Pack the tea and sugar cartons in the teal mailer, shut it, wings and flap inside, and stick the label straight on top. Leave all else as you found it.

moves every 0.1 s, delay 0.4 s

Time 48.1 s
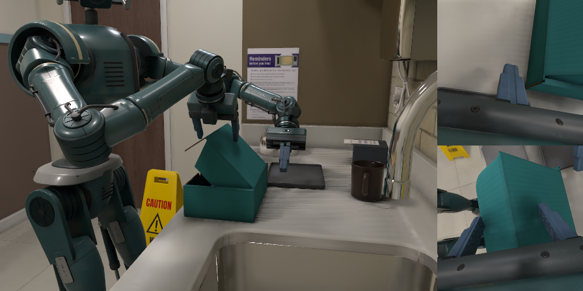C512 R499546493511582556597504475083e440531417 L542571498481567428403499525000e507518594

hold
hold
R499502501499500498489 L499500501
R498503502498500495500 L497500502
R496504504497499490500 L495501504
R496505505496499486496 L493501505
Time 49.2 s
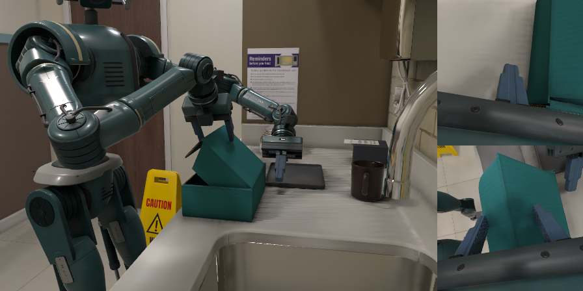C512 R497548495524581553596487475068e436533415 L538574495481567428403500525000e507519594

R504504499499500497490 L497501503
R505504498499500498490
R506503498500500499489
R504504499500500499500
R503505499499500498500 L500500500
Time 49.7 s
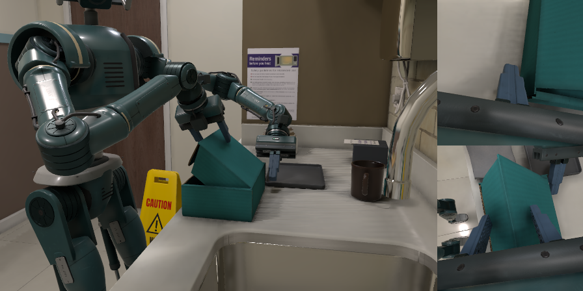C512 R497550495536579550593473476059e432534414 L535574497481567428403500525000e506518598

R501509499498500494500
R498513500497501491504
R495517501497501490500
R494518501497500492508
R494515501499500499500
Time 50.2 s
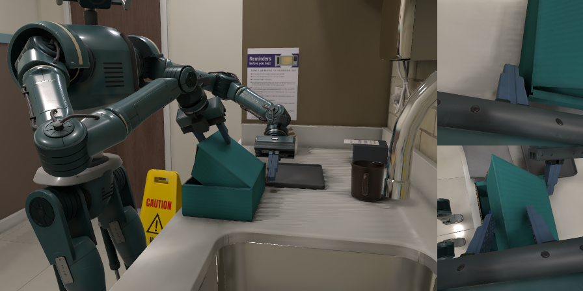C512 R499551495539578549592468477048e431535414 L535574498481567428403500525000e506518599

R494512501502500507500
R494510501504500517500
R494509501506500524504
R495508501507500526500
R495509502507500525500
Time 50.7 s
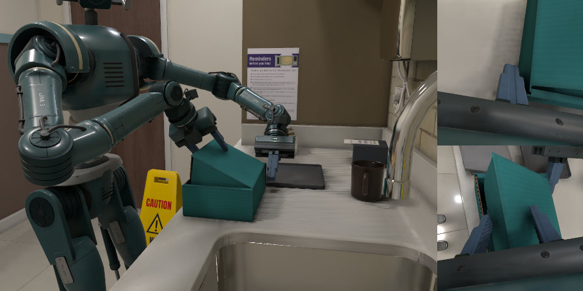C512 R496558496548574547588458477058e425539413 L535574498481567428403500525000e506518599

R497510501505500520500
R498510501503500514500
R499509500502500508500
R499507500
hold
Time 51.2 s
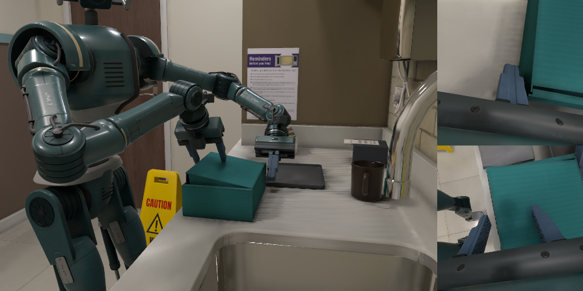C512 R493563496517582555597497475062e432538416 L535574498481567428403500525000e506518599

hold
R500502500499500501500
hold
hold
R499497500 L502495503
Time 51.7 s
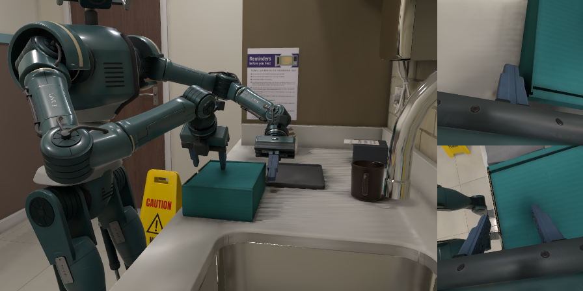C512 R493565496509581557597506475062e432539417 L535574498481567428403500525000e506518599

R499491500 L504489508
R501482497 L509480515
R503477491500500499466 L512475522502499498532
R507478480 L519473528505495493500
R511482469500500498500 L525475534509492488500
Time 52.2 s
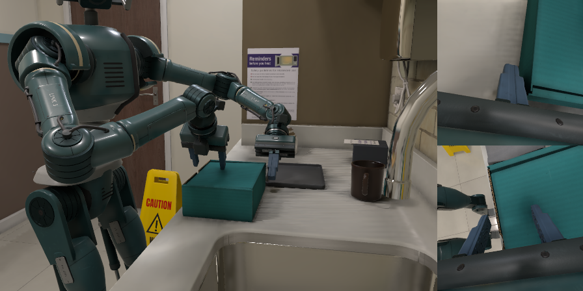C512 R493564496509582557597507475062e433538417 L535572499481567428403500525000e506517600

R514486461500500497500 L531479539512489483500
R514489457499500497500 L535481542515488479500
R514489455499500497500 L537481544516487477500
R514490459 L536482545516486477500e492465516
R511493469500500498500 L535486546515488478500e492475514
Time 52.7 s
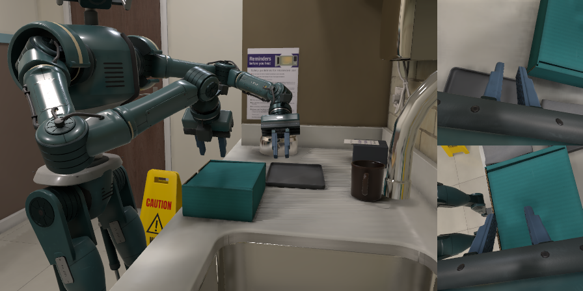C512 R497554484511582557597504475033e432532413 L546560514500576435402513516029e505504611

R507495479 L534489548514490479500e491484515
R503498490 L531496549513493481500
L530499550512495482500
L529502550511497483500
L529502550511497483500
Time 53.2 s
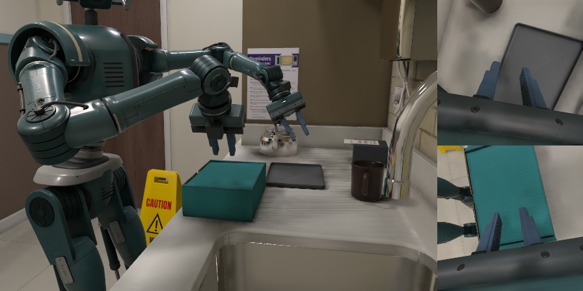C512 R503550466514582556597500475028e429528409 L565552538544581462413549504032e501490620

L530505548510497484500
L532507546509497485500e495508508
L535509542508498488500
L537511537507499490500
L537512534506498491500
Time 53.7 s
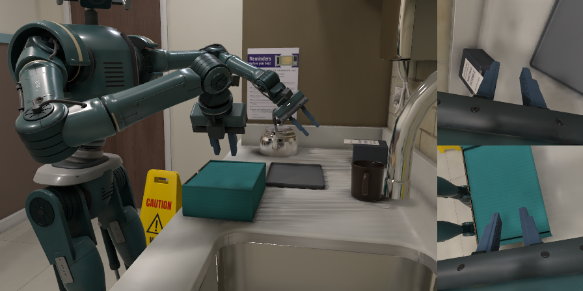C512 R503550465514582556597500475028e428527409 L581552563570569480432572510032e496493629

L534512531505498492500
L526509525504499494500
L517506516502500496500
L509502507501500497500
hold
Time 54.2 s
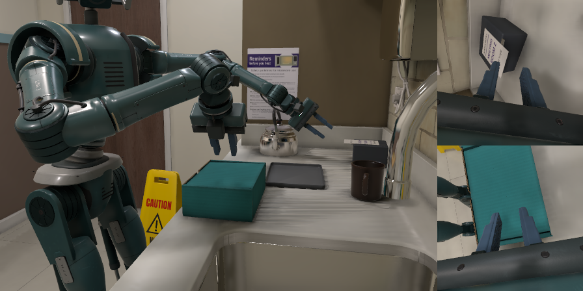C512 R503550465514582556597500475028e428527409 L599558582582556490445582517032e497498627

hold
hold
L503503498
L507505496
L512508493
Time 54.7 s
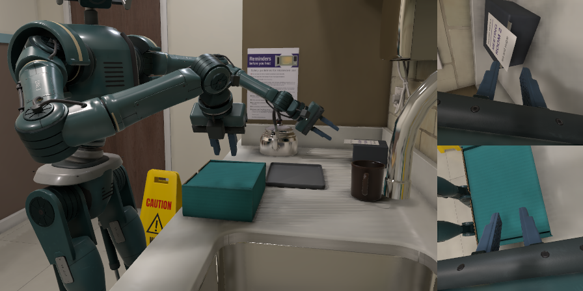C512 R503550465514582556597500475028e428527409 L604560587584553492449584519032e498501626

L515508493
L517507494
L518503496e512500477
L517500497
L514495498
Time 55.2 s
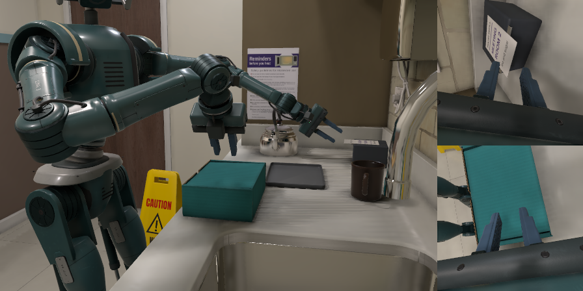C512 R503550465514582556597500475028e428527409 L608563584584553492449584519032e501503620

L509495499
L506496500
L504497500500500500468
hold
hold
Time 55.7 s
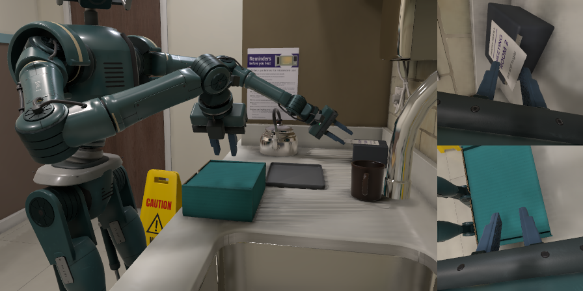C512 R503550465514582556597500475028e429527409 L616563583584553492449584519032e505502611

hold
hold
hold
hold
hold
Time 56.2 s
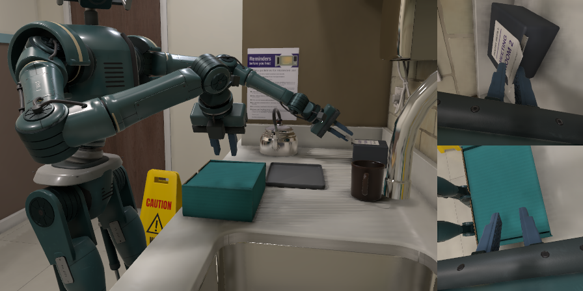C512 R503550465514582556597500475028e429527409 L617562583584554492448584519005e506502610

L500497500
L500492500
L500482500
L499473500
L499462499
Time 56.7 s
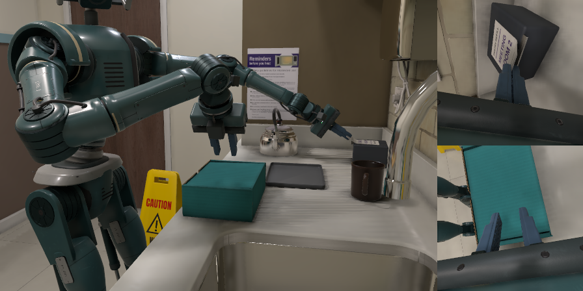C512 R503550465514582556597500475028e429527409 L617562583584554492448584518000e506502610

L496461497e494482513
L487467489500499502500
L477476481501499505500
L465487469502499507500
L456498462502499509500
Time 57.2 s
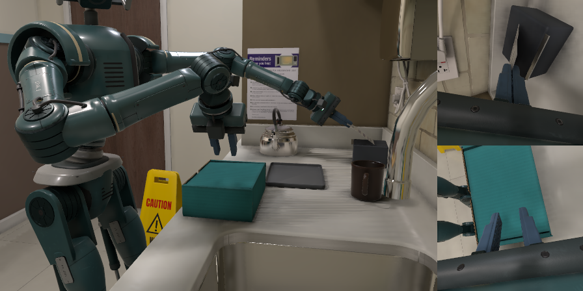C512 R503550465514582556597500475028e429527409 L616547582584553492449584519000e504494614

L451504459502498510500
L450505459502498510500e501485493
L450505458502499508500e503487489
L450504458502499506500
L450504456501499504500
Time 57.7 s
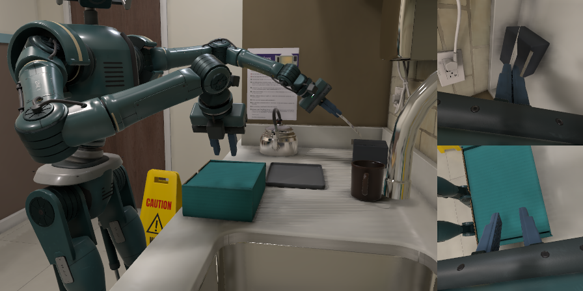C512 R503550465514582556597500475028e428527409 L597541567577564495438576520000e501486619

L451503456500498501500
L452503457500498498500
L452503458500499497500e509495472
L451502457499499497500e509494466
L453501457499499497500
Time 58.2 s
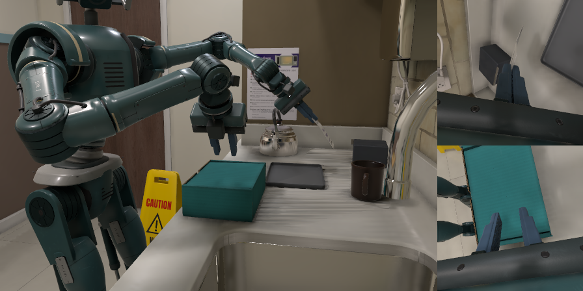C512 R503550465514582556597500475028e429527409 L571542546572570499432570520000e503481612

L452502457499499497500
L453502458500499497500
L452502458500499497500e503500447
L454501459499499497500e498496444
L456501461499499496500e494498443
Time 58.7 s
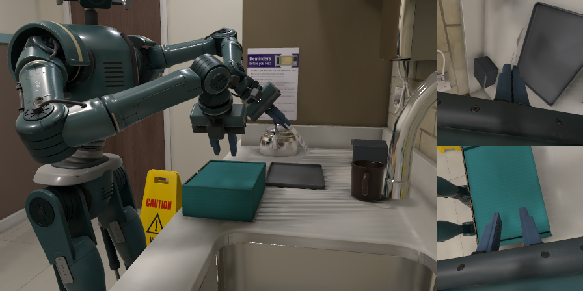C512 R503550465514582556597500475028e429527409 L546543524576565499436575518000e508480594

L458501463499499496500
L459501464499499496500
L459501464499499496500e483504447
L461500465499499495500e480502450
L463501467499500495500e479505455
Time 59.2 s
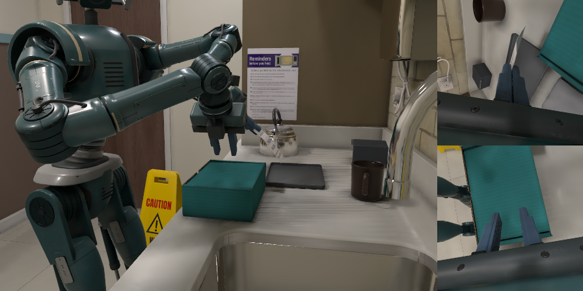C512 R503550465514582556597500475028e429527409 L522544503580560500441579516000e506480566

L472501475499500497500e482507466
L482501484499500498500
L491500492
hold
hold
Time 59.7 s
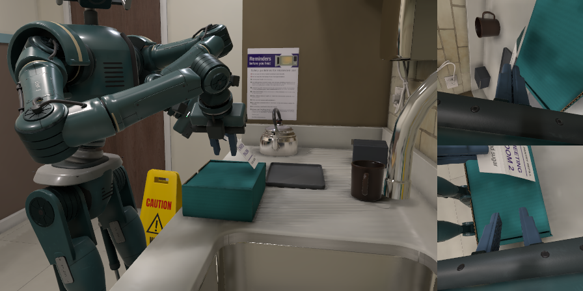C512 R503550465514582556597500475028e429527409 L503544487584554500446583514000e497483542

hold
hold
R503500502 L501503500
R507501505 L501507500
R511503509 L501514500
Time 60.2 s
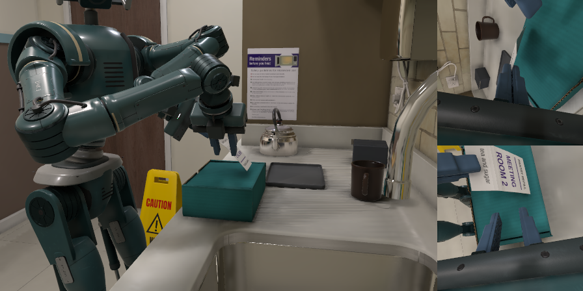C512 R503550465514582556597500475028e429527409 L501544485585553500447584513000e495483540

R512505512 L500519500
R511507515 L497521501
R508509519 L494520502
R506512522 L491519502
R504514524 L491518502
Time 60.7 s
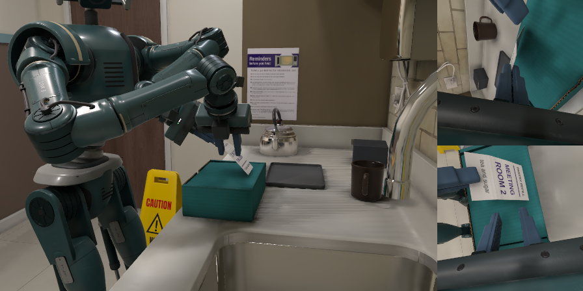C512 R507551469514582556597501475028e433528411 L501549485585553500447584513000e495486539

R503517522 L493517502
R503519521 L495515502
R502519515 L497512501
R501516510 L498509500500500500514
R500512505 L499505500
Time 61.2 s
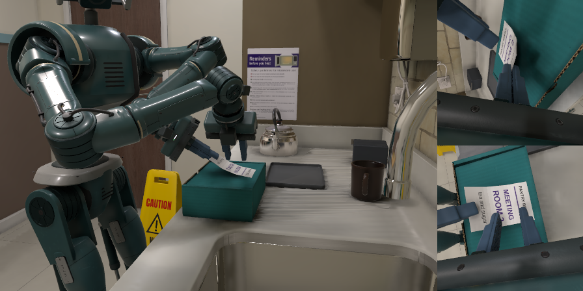C512 R510558480514582556597500475028e438532416 L497559486585553500447584513000e493493535

R500509502 L499502500
R500506501
R500504500
hold
hold
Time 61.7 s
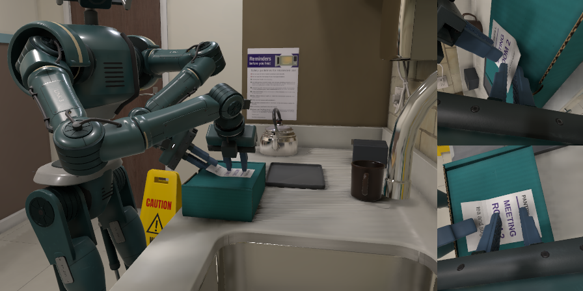C512 R510565485514582556597500475028e438536419 L497563486585553500448584513013e493495534

L495501501
L490500503
L484499507500500502500
L482496511498499502540
R500499500 L487490519495497504540
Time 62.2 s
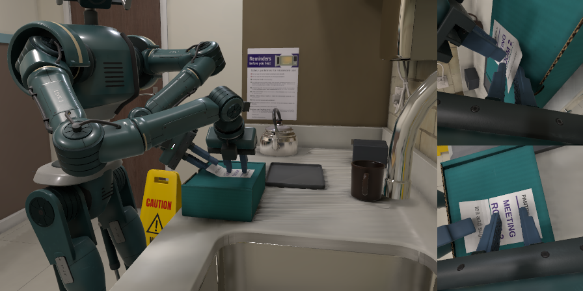C512 R511566485514582556597500475028e438536419 L497563486585552500448585513013e493495534

R499495500 L494486527492495506540
R495491502 L501484534489494508534e520479531
R489489503499500500500 L505484536488493509500e518468535
R481493504 L509485535487493509500e514461537
R477498505 L512486532487493509500e512462542
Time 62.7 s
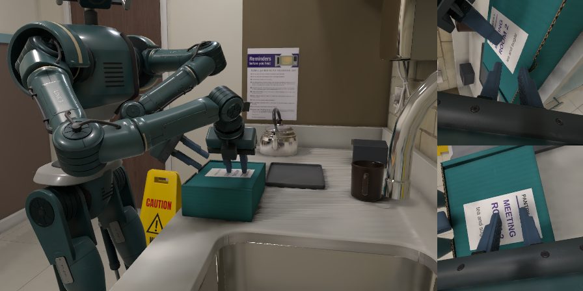C512 R510565485514582556597500475028e438536418 L490559494582557499443582505035e496494539

R480503505 L515488529487493509500e512473548
R485508504 L516490527488492510500e513486554
R492509502 L516491525488493509500
R497510501 L515491523488494508500
R499508500 L511493518491495506500
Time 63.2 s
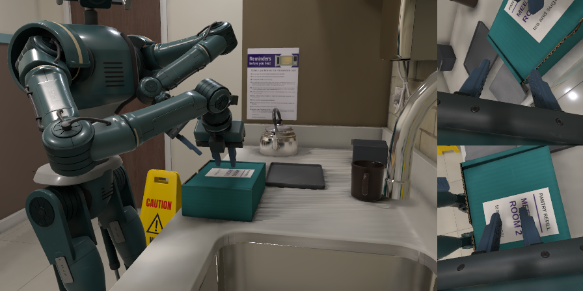C512 R501563487514582555597500475028e433536415 L495552511572569493431570480060e504477560

R500505500 L507495512494497504500e502505532
L504498506497498502500e502507518
hold
hold
hold
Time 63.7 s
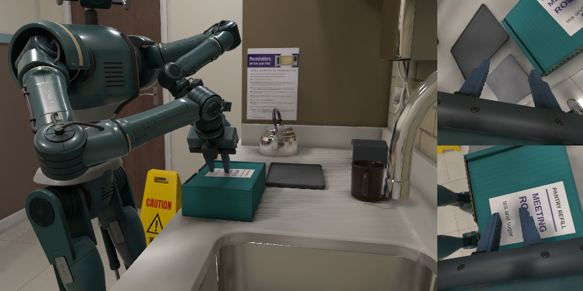C512 R499566487515582556597499475028e431537415 L501547522563576486426555462060e507476584

R500497500
R499490499
R499478497
R498471492500500500532
R495469483
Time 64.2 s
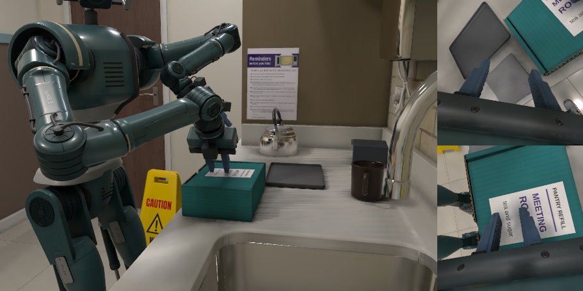C512 R499566487514582555597500475028e431537415 L502548522563576486426554461060e508477586

R491472474
R489475465
R488476461
R487477460
R487477460500499500500
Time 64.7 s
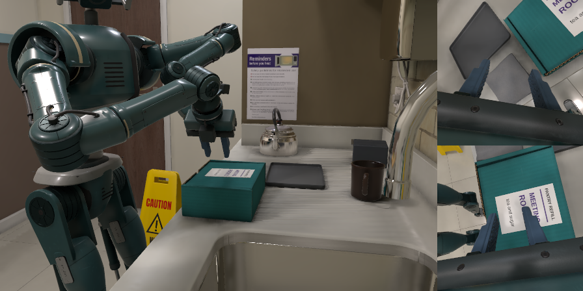C512 R497553481514582555597500475046e430531411 L502547522563576486426554461060e508477586

R487478461
R489480464
R492485472
R494490482
R497495491
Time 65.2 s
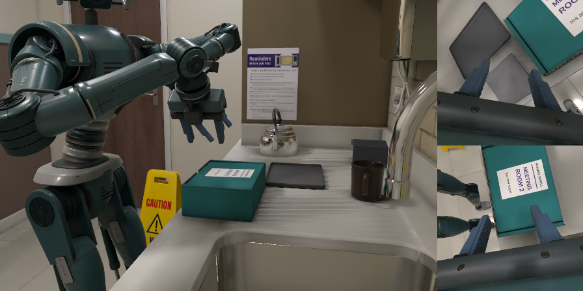C512 R491540460514582556597500476060e418522403 L502547522563576486426554461060e508477586

hold
hold
hold
hold
hold
